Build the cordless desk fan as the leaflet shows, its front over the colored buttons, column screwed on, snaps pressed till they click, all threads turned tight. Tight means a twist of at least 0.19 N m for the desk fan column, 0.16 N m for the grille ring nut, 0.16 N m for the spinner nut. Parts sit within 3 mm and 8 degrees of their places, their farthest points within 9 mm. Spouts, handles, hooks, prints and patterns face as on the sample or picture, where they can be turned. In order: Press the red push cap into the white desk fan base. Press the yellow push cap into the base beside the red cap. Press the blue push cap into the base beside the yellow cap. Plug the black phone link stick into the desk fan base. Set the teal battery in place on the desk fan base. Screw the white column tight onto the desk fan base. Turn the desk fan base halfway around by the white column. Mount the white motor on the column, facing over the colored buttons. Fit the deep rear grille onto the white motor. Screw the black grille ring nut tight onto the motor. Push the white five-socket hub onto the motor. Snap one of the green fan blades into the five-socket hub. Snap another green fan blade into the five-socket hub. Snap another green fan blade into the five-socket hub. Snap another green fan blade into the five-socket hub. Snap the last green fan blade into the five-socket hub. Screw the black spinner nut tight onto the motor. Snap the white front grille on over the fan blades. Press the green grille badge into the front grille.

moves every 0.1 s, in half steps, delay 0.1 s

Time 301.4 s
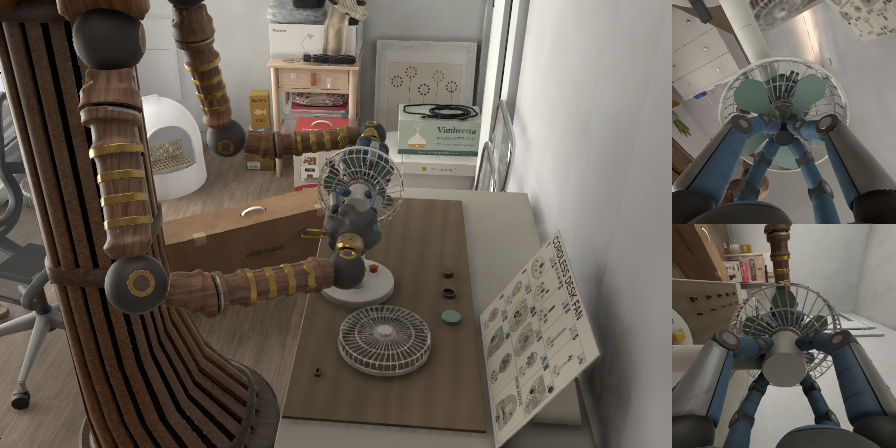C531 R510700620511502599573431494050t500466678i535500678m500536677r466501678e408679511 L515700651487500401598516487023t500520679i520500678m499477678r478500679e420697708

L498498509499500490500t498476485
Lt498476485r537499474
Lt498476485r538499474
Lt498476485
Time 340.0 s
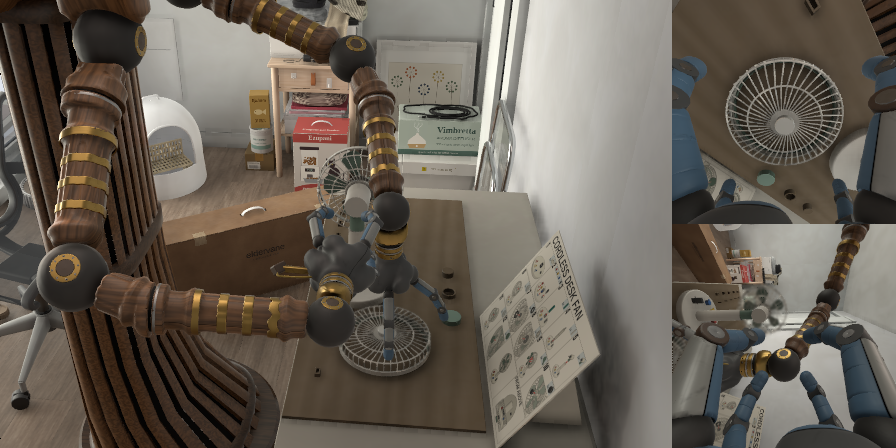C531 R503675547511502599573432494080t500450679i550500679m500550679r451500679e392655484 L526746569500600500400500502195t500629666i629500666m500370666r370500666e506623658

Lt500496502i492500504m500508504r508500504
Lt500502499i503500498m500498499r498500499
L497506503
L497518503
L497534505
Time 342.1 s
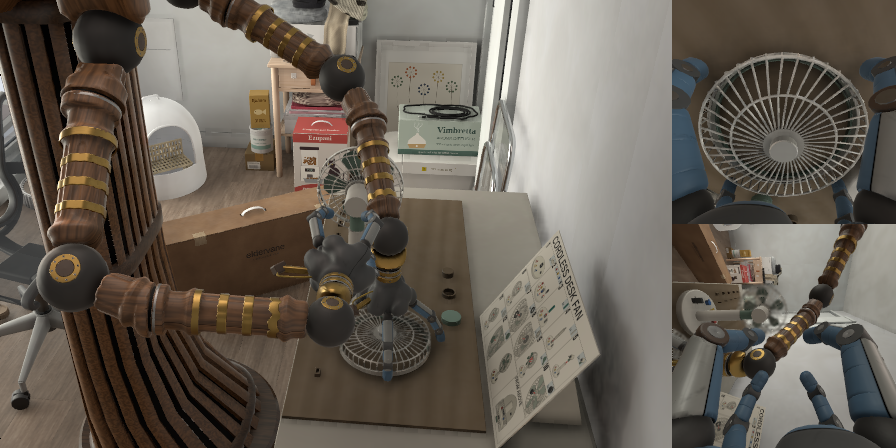C531 R503675547511502599573432494080t500450679i550500679m500550679r451500679e392656484 L526762570500600500400500502195t500628666i628500666m500372667r372500667e500633654

Lt500496503i496500503m500505503r505500503
Lt500495504i495500504m500506504r506500504
hold
Lt500496503i496500503m500504503r504500503
Lt500497503i495500504m500504503r504500503
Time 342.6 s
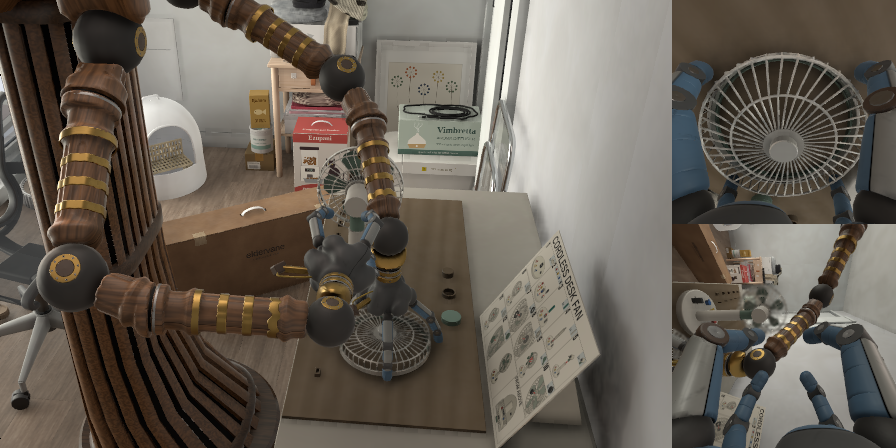C531 R503675547511502599573432494080t500450679i550500679m500550679r451500679e392656484 L526762570500600500400500502195t500623670i623500670m500378671r377500671e500633654

Lt500497502r504500503
Lt500496502i495500503m500504503r504500503
Lt500495503i494500504m500504503r504500503
Li499500500m500504503r505500503
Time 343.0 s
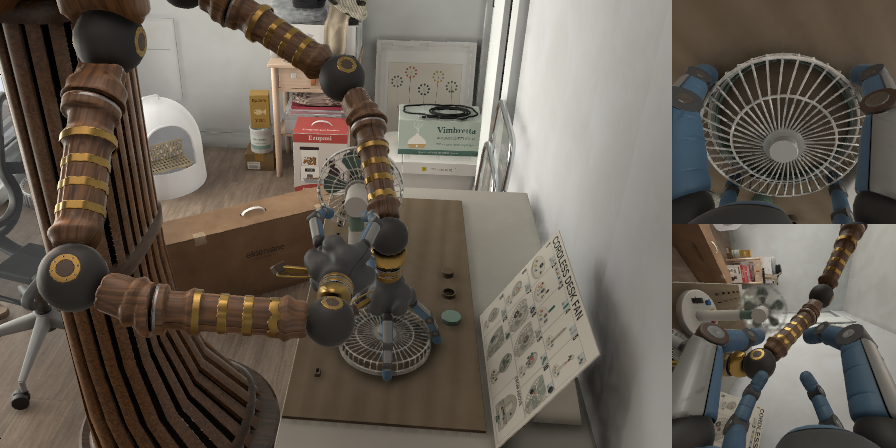C531 R503675547511502599573432494080t500450679i550500679m500550679r451500679e392656484 L526762570500600500400500502195t500618674i619500674m500381674r381500674e500633654

Lm501500500r500499500
Lt500500499i494500502m500505502r505500502
Lt500497501i488500505m500510504r510500504
L499496502t500496501
L499490502
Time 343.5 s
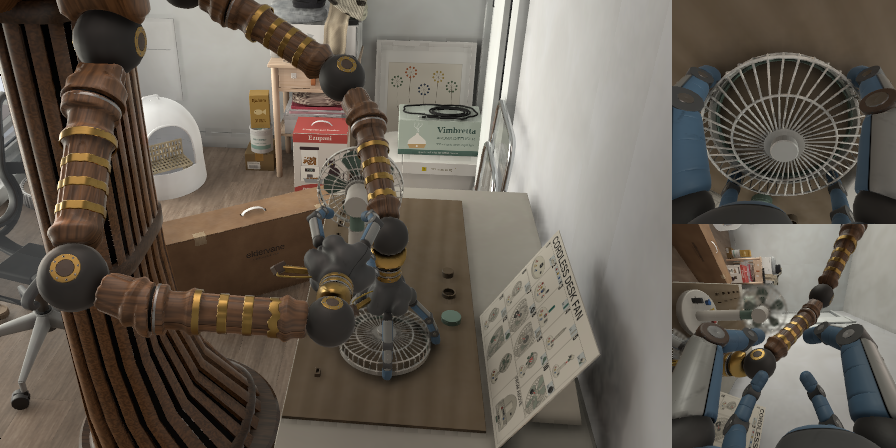C531 R503675547511502599573432494080t500450679i550500679m500550679r451500679e392656484 L526762570500600500400500502195t500617674i617500674m500384675r383501675e500633654

L499478502t500495502m500508503r510499504
L499458502t500495502i489499505m500509504r511499505
R497500505 L502442506500498500500t500494502i487499505m500511504r513499505e520464513
R497504513 L509432510500496500500t500493503i486499506m500512504r514500505e522458521
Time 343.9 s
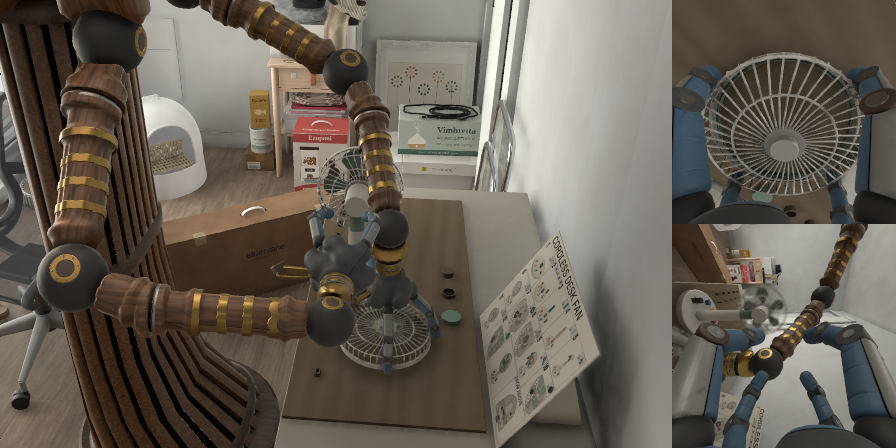C531 R503675547511502599573432494080t500450679i550500679m500550679r451500679e392656484 L526754570500600500400500501195t500616674i616500675m500385675r383501675e504628657

R499510527 L527428523496492501500t500492503i484500506m500513505r515500506e528460534
R503522549 L554432545490486503500i483500507m500513505r516500506e532466568
R506536571501500498500 L577436568483482505500t500490504i481500507m500514505r517499506e533476601
R506548596 L588442585479482508500i480500507m500516506r518499507e526484615
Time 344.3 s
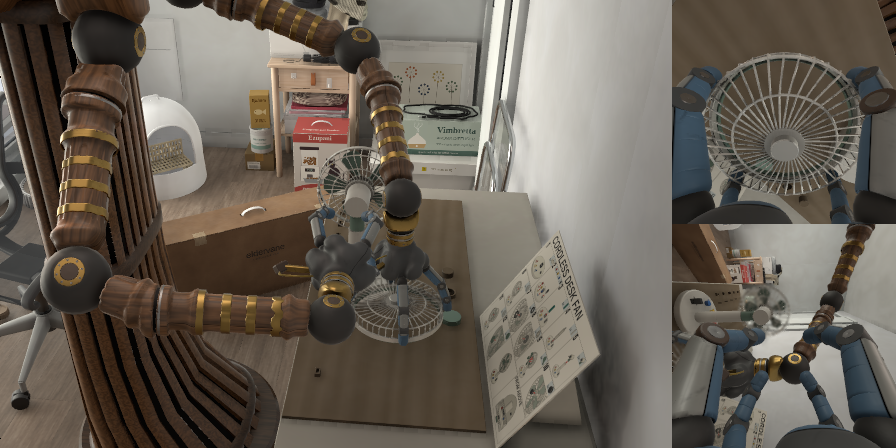C531 R504680556511501599572431493080t500450679i550500679m500550679r451500679e393660488 L537739579499600493400499492195t500616675i616501675m500386675r384501675e511619673

R507554612501502498500 L591446593477482508500t500489504i479500507m500517506r520500507e518490615
R506554619 L585450595477482508500t500488504i478500507m500519506r521500507e509498612
R506552619499502498500 L579452596478482510500t500487504i477500507m500520506r523500507e498506611
R507548621499502498500 L574452602476482511500t500486505i475500508m500521507r524500508e490510611
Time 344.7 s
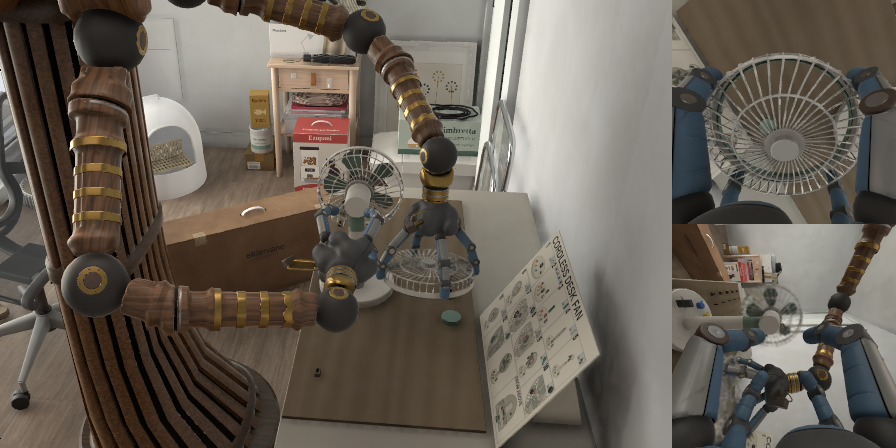C531 R506692581511500599571430492080t500450679i550500679m500550679r451500679e396670498 L556728598495597476403490480195t500615675i615501675m500386676r385501675e514617700

R509542622499502498500 L570454607474480511500t500485505i474500508m500522507r525500508e484514606
R512530623 L563454611473480514500t500484505i473500508m500523507r526500508
R512520617500502500500e531530543 L553456616471478516500t500483505i472500508m500525507r528500508
R509508597e528520532 L543454623470476519500t500482506i470500509m500526508r529500509
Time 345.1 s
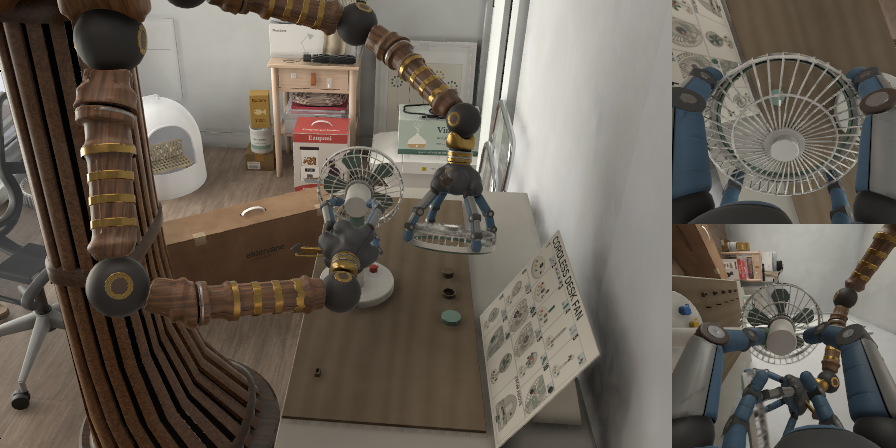C531 R509700610512499599570430490080t500450679i550500679m500550679r451500679e402678509 L571717625490588453410472467195t500615675i615500675m499387676r385501675e508621724

R506500571 L529454625469476521500t500481506i469501509m501527508r531500509
R502498545 L508454624465476524500t500480506i467501509m501529508r532500509e443542591
R500498523 L487458624462474527500t500479506i466501509m501530508r533500509e432546590
R498498509 L463460620461474530500t500478507i464501509m500532508r535500509e419554587
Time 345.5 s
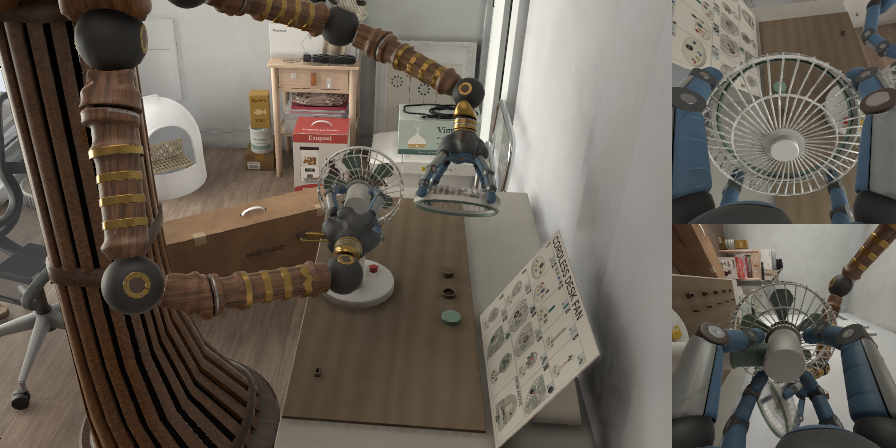C531 R510700619513499599570430490080t500450679i550500679m500550679r451500679e405680512 L573708648487573433422450462195t500615675i615501675m500387676r385501675e495629747

L437466609460476534500t500477507i463501509m500533508r536501509e408562580
L412474591458478537500t500476507i461501509m500534508r538501509e393566576
L394480574460480536500t500475507i460501509m500535508r539501509e383572564
L380486553462484534500t500474507i459501509m501537508r540501509e379574549
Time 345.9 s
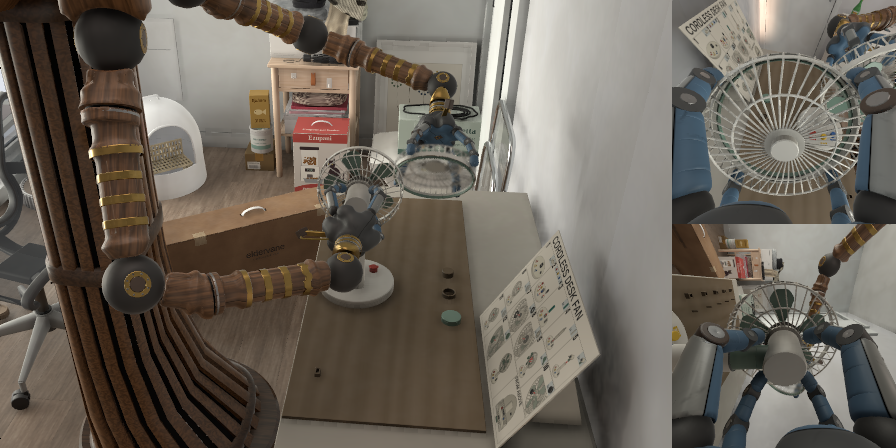C531 R510700619513499599570430490080t500450679i550500679m500550679r451500679e405680513 L556701669487546412445423468195t500615675i614501675m499387676r386501675e470643766

L371492530464488533500t500473507i457501509m501538508r542501509e378574532
L365498507464492533500t500472507i456501509m501539508r543501509e380574515
L367502484464494533500t500471507i455501509m501541508r544501509e385572497
L382506456467498532500t500470508i453502509m501542509r546501509e405568479
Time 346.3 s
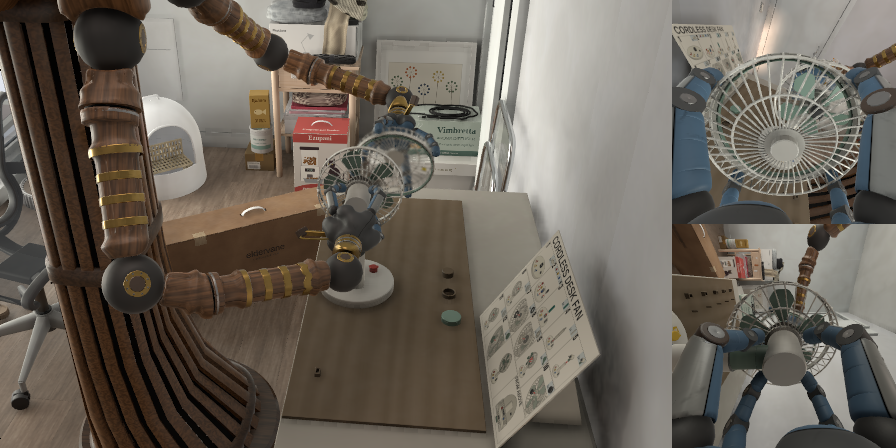C531 R510700619513499599570430490080t500450679i550500679m500550679r451500679e405680513 L529699672489517402467406488195t500615675i614500675m500387675r386501675e441659771

L403508436472500527500t500469508i452502509m500544509r547501509e433560467
L437508424482502518500i450502509m500545509r548501509
L467504426491504511500t500467508i449502509m500546509r550501509
L485502446
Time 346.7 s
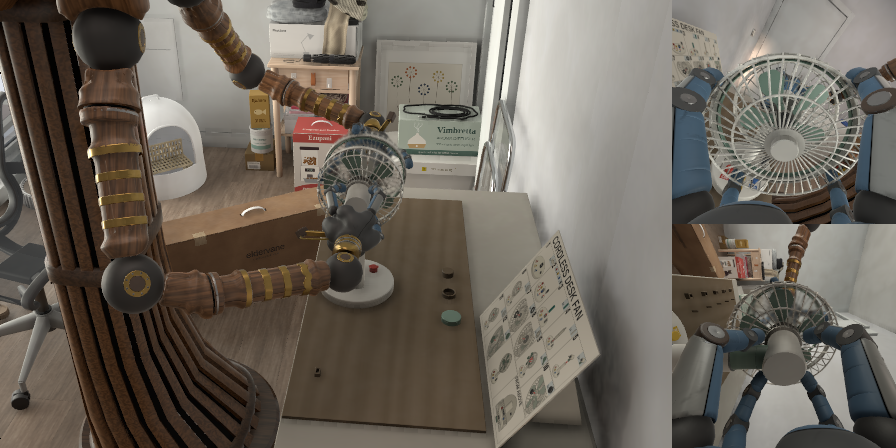C531 R510700619513499599570430490080t500450679i550500679m500550679r451500679e405680513 L515699658488501401480402502195t500615675i614500675m500387676r386501675e431669765

L493500469
L494498487
hold
hold
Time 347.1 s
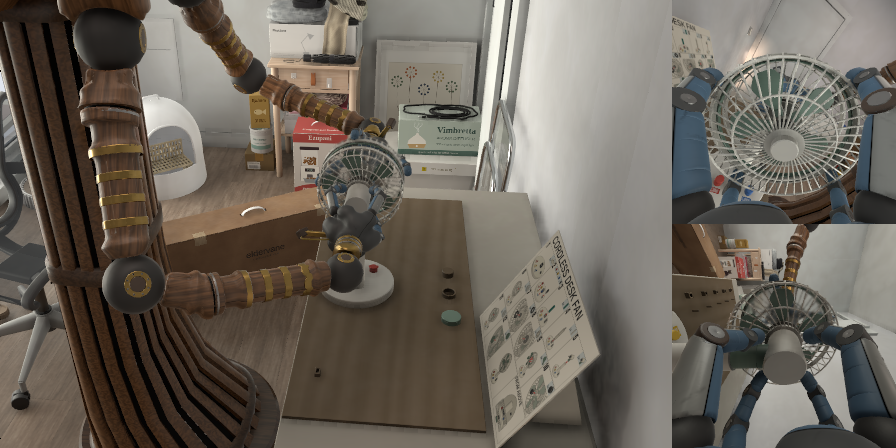C531 R510700619513499599570430490080t500450679i550500679m500550679r451500679e405680513 L515699654487500401481402502195t500615675i614500675m500387676r386501675e431670763

hold
Li449503509r550502509
hold
L499500496
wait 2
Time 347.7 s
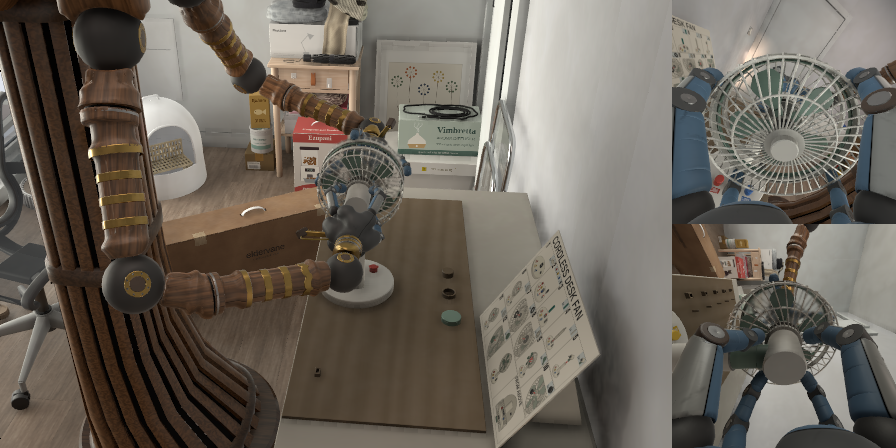C531 R510700619513499599570430490080t500450679i550500679m500550679r451500679e405680513 L515700654487500401481402502195t500615675i614500675m500387676r386501675e432670763

Ri499500500r501500500
R498500499496500499500t500505500i494500500m500495500r505500500
R496500499494500500500
Rt500505500i494500500m500495500r505500500 Lt500466508i449504509m501546509r550503509
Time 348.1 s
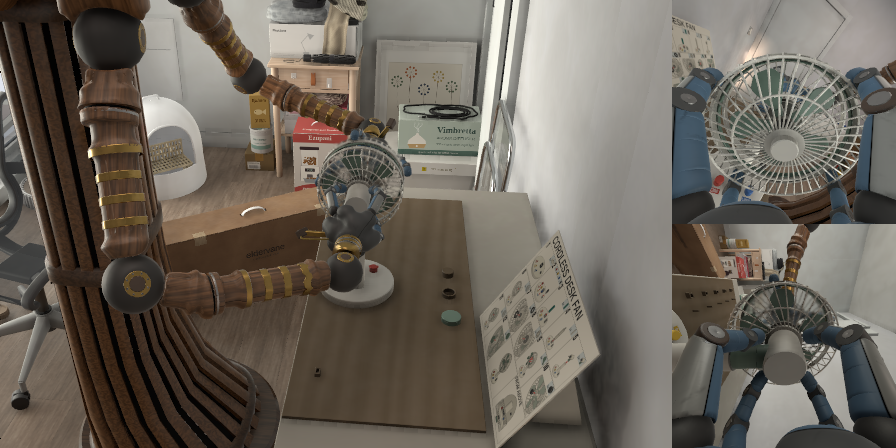C531 R510700619513501599570429492076t500452679i547500679m500548679r453500679e405679511 L515700654487500401481402502195t500615675i614500675m500387676r386501675e432670763

Rt500505500i494500500m500495500r505500500
Rt500505500i494500500m500495500r505500500
Rt500505500i494500500m500495500r505500500
Rt500505500i494500500m500495500r505500500
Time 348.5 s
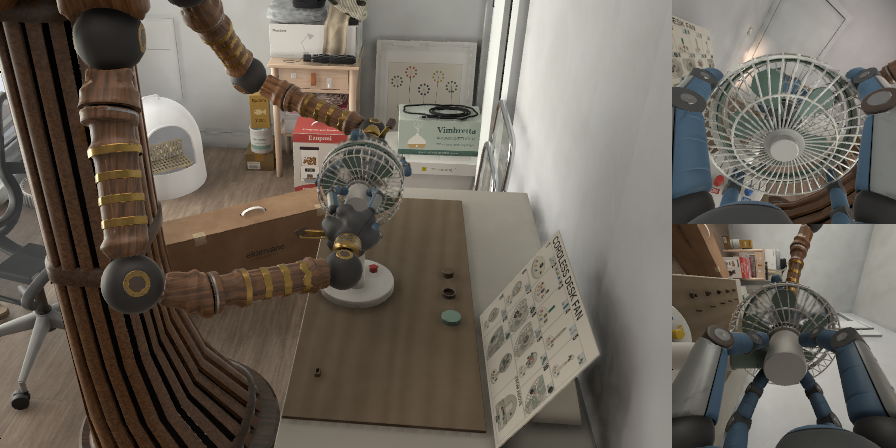C531 R510700619513502599570429492062t500460679i539500679m500541679r460500679e405679511 L515700654487500401481402502195t500615675i614501675m500387676r386501675e432670763

Rt500505500i494500500m500495500r505500500
Rt500505500i499500500m500495500r505500500
Rt500505500m501500500r501500500
Rt500505498i489500496m500491497r509500497
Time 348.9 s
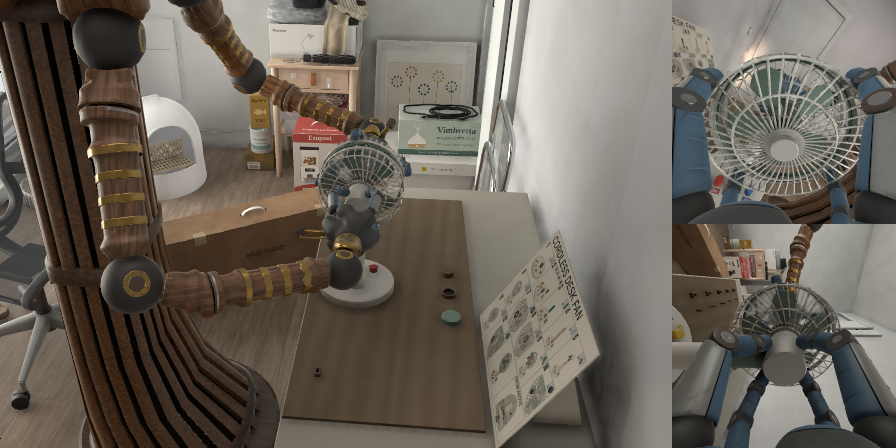C531 R510700619513502599570429492055t500465679i538500680m500539679r463500679e405679511 L515700653487500401481402502195t500615675i614501675m500387676r386501675e432670763

Rt500518491i470500485m500472486r527500486
Rt500529483i455500473m500456474r543500474
Rt500532481i451501468m500453469r547500469
Rr546500470 L497500497
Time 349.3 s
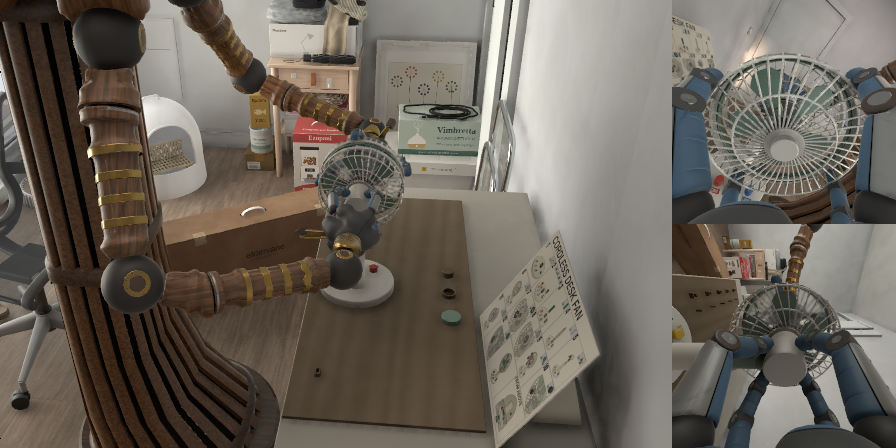C531 R510700619513502599570429492050t500467678i535500678m499537678r465500678e405679511 L515700654487500401481402502195t500615675i614501675m500387676r386501675e432670763

Ri453500469m501453470 L497500490498500501500m501545509r549504509
L499502482
L497502476498502501500
L497500474
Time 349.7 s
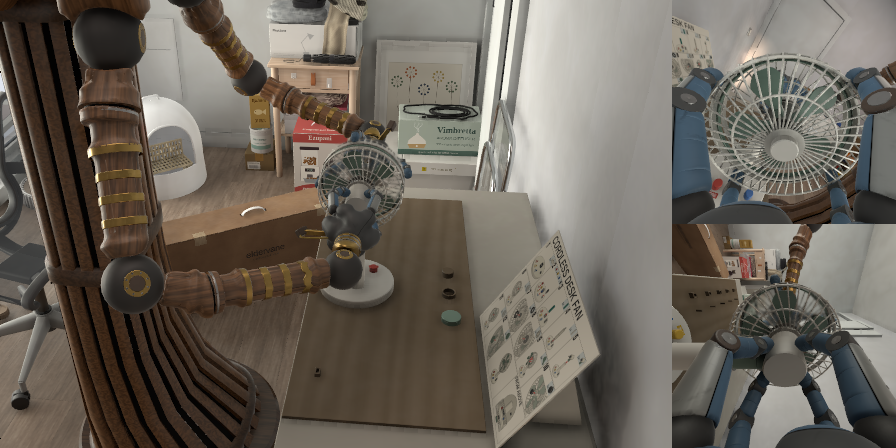C531 R510700619513502599570429492050t500467678i535500678m499536678r465500678e405679511 L515700650486499401481402504195t500615675i614501675m500387676r386501675e433672761

L496498478
L496498485
hold
hold
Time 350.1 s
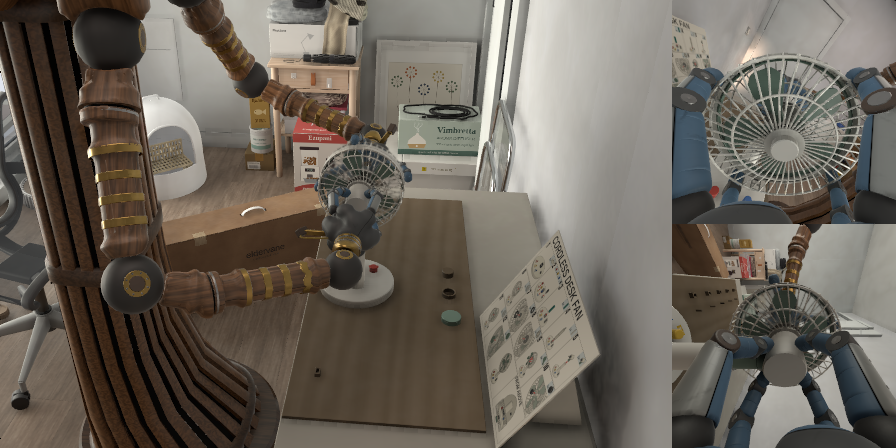C531 R510700619513502599570429492050t500467678i535500678m499536678r465500678e405679511 L514700647486499401482402504195t500615675i614501675m500387676r386501675e433672760

R500500508t500530482i454500470m501454471r544500471 L495498489t500465508i448505509m501544509e508500498
R500500516t500529483i455500471m501456472r543500472 L494498479e507502496
R500500523t500528484i456500473m501457474r542500474 L492498471e508506492
R502500529 L492498465t500468508i448499509m500551509r552499509
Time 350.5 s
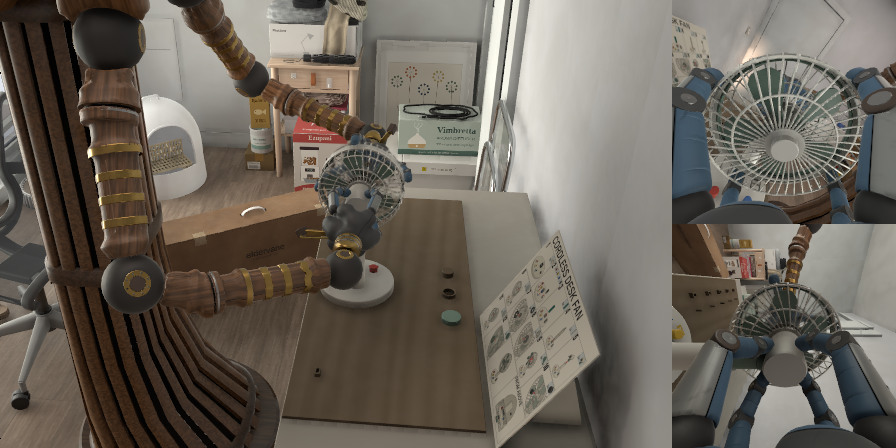C531 R510700619513502599570429492050t500467677i535500678m500536678r465500678e406680511 L514700647486499401482402503195t500615675i614501675m499387676r386501675e434672760

R501500533m500458475r541500475 L491498461
R502500535t500527485i457500474r540500476 L491500459
Rm501459476 L489500460
R499500534 L489500462
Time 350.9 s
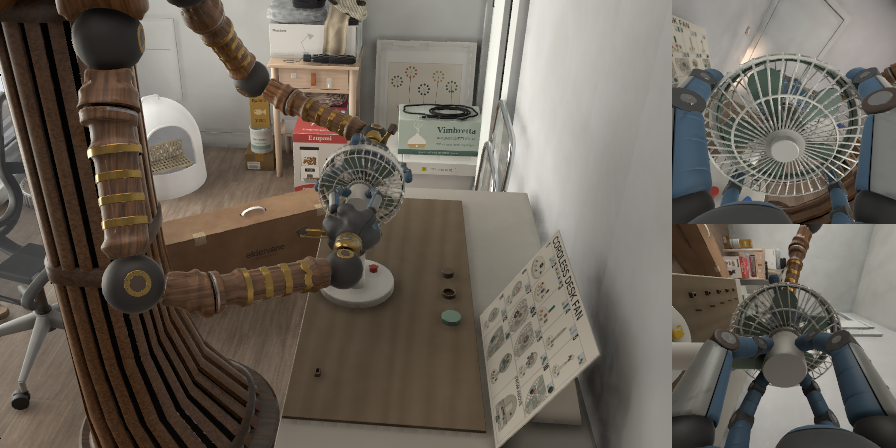C531 R510700620513502599571430492050t500466677i535500678m499536677r465500677e406680512 L515700647486499401482402503195t500615675i613500675m499388676r386501675e435672760

R498500521 L490500474
R496500509 L492500488
R497500503 L495498497
R496500499 L497498505
L497498505
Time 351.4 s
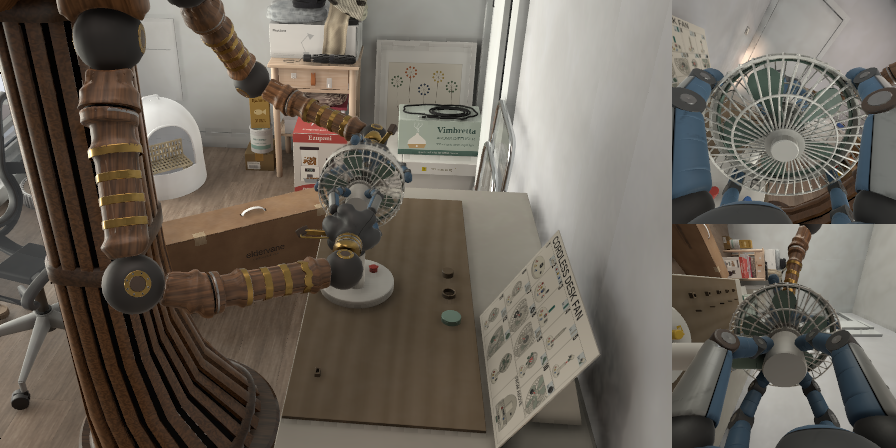C531 R510700619513502599571430492050t500467677i535500678m500536678r465500678e406680512 L514700647486499401482402504195t500614675i613500675m499387676r386501675e434672760

R497500497 L497498505
hold
hold
Rt500521490i467500483m500468484r531500484 L498500501t500477507i461500509m500538509r539500509
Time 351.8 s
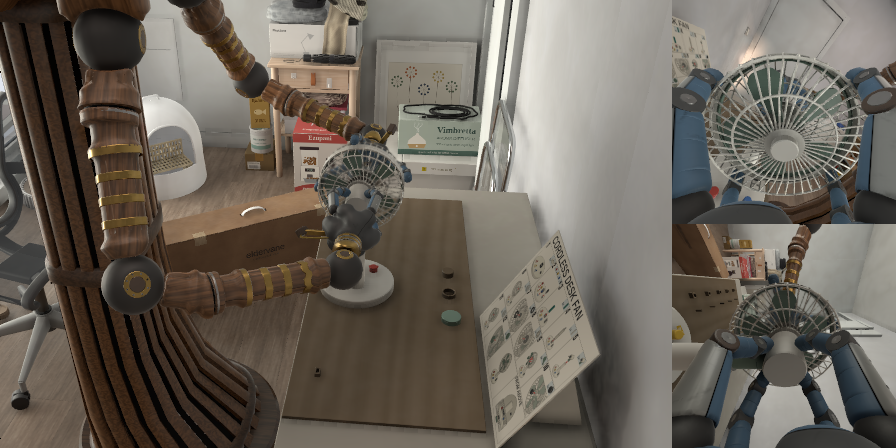C531 R510700619513502599570429492050t500467677i535500678m500536678r465500678e405680512 L514700647486499401481402504195t500614675i613500675m499387676r386501675e433672760

R498500492t500507497i488500496m500488496r511500496 L498500499t500492503i487500505m500513505r513500505
Rt500499500i500500501m500501500r499500500 L498498499t500501500i501500500m500500501r499500500
Rt500499500i501500500 Lt500501499m500499500
R497500490t500499499i501500499m500501499r499500499 L499498504t500501499i500500499m500499501r499500499
R495498481t500498499i501500499m500501499r499500499 L500498516t500501499i500500499m500500501r500500499
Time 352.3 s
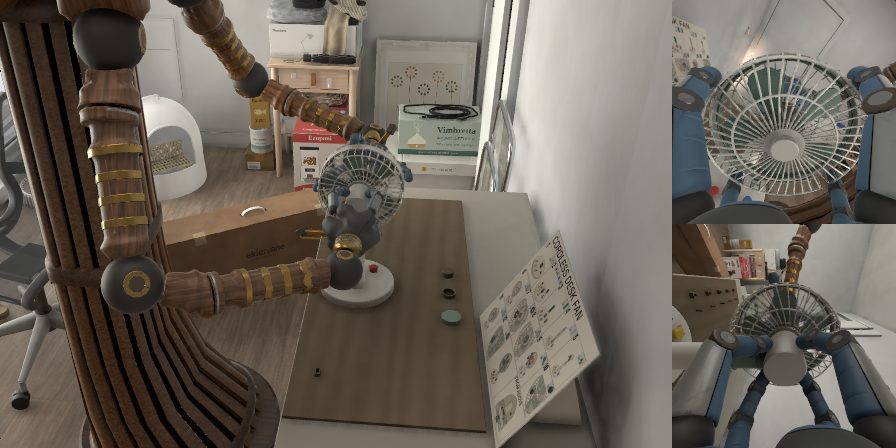C531 R510700619513502599570429492055t500464678i538500680m500539679r463500678e405680511 L514700647486499401481402504195t500617674i617500674m499384675r383501674e433672760

R491498461t500494500i506500499m500505500r494500500e491488482 L505498538t500505496i505500496m500497499r496500496
R490498443t500487501i513500499m500512500r488500501e487482475 L507500560t500511493i515500491m500487491r486499491
R488496420500500500500i512500500m500510501e482482472 L507500585t500511493i516500491m501485489r484499491e501478525
R485496404i507500500m500506500e477480471 L510500603t500507496i510500494m501490492r490499494e502474531
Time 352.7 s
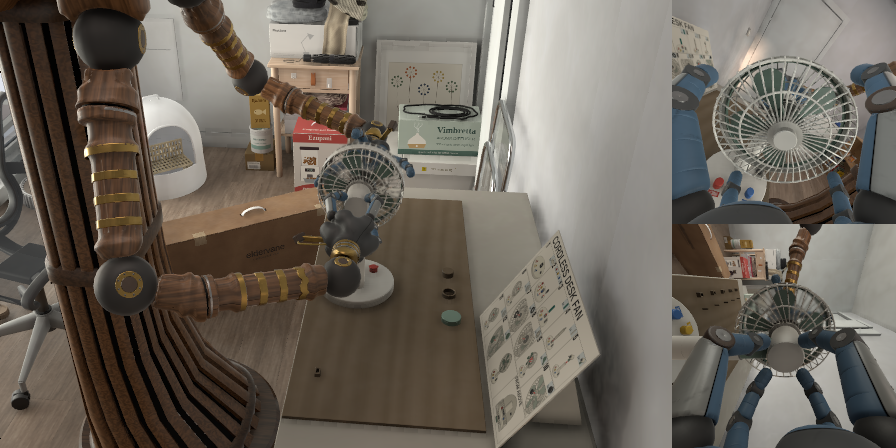C531 R509700609513502599570429492071t500455678i546500678m500546678r456500678e401677506 L516700657486499401482402504195t500625668i625500668m499376671r375500668e432669764

R487498394e479478469 L511498613i502500499m500497497r498500499e504474528
R487500389e485476469 L511498611i497500501m500501500r503500501e507474525
R489498403r499500500 L508498595e510478520
R492498427 L506498573i498500501r502500501e510482514
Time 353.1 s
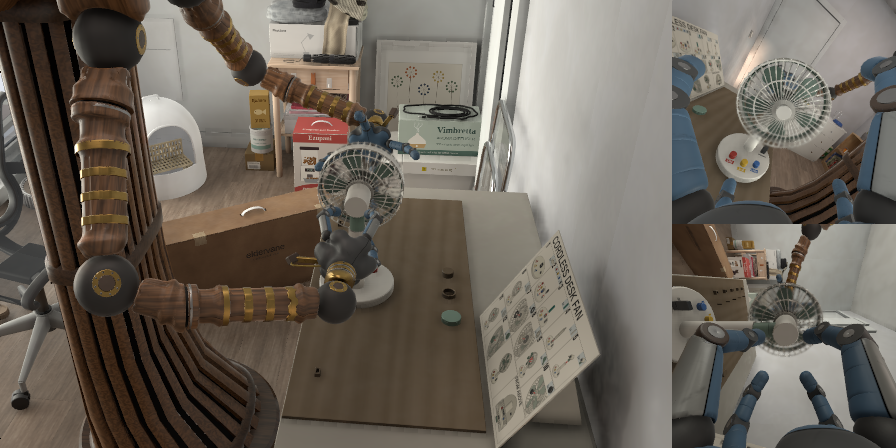C531 R506700583514502599571430492079t500451678i550500679m500549679r451500679e396672500 L519700683487499401481402503195t500629666i629500666m500371666r371500666e432664770

R494500456 L502498545e510488507
R495498476 L501498525
R497498490 L499500511
hold
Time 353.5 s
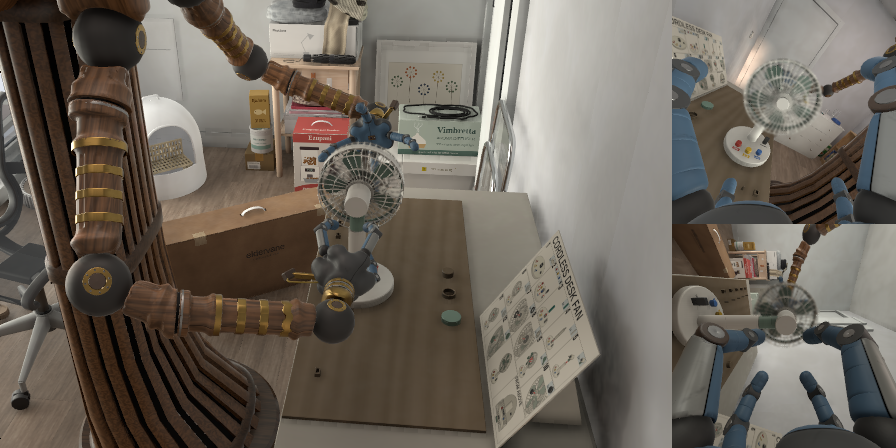C531 R505700577513502599570429492079t500451678i550500679m500549679r450500679e396670498 L519700690486499401482402504195t500629666i629500666m500371666r371500666e432662771

hold
hold
B501500500
B508497500
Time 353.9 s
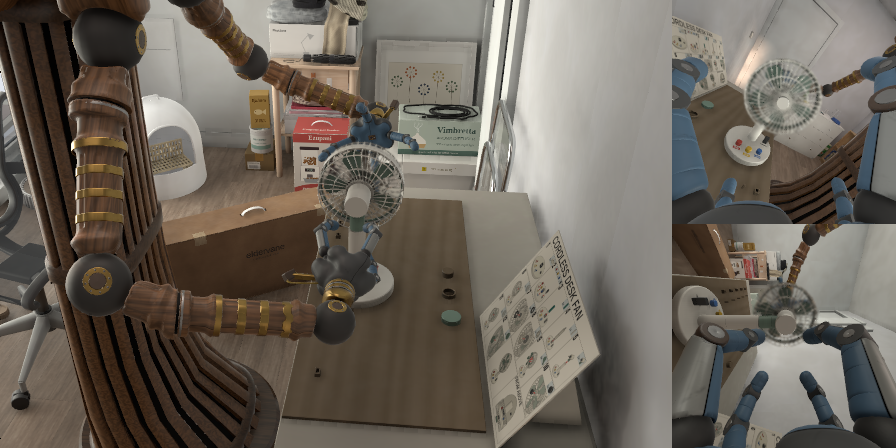C531 R506700577513502599570429492079t500451678i550500679m500549679r450500679e396670498 L519700690486499401481402504195t500629666i629500666m500371666r371500666e433662771

B519492500
B530488500
L506502492 B536486500
B534486500
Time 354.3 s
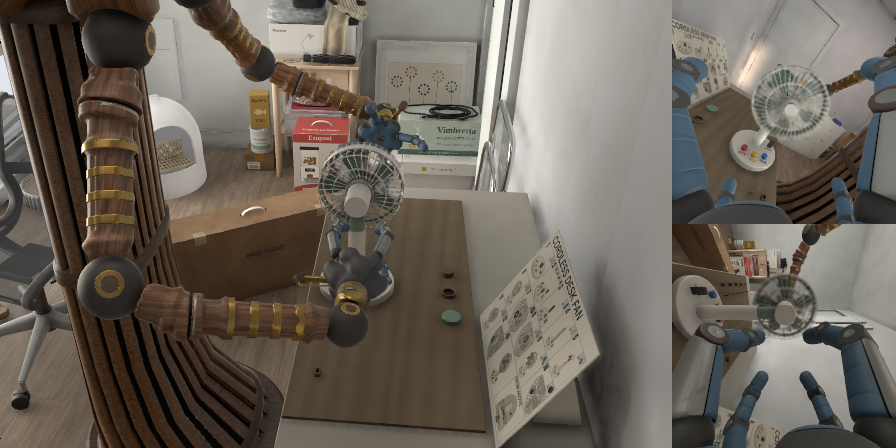C531 R516700571513502599570429492079t500451678i550500679m500549679r450500679e407670493 L530700685486499401481402504195t500629666i629500666m500371666r371500666e444663766

B525490500
B511496500
hold
hold
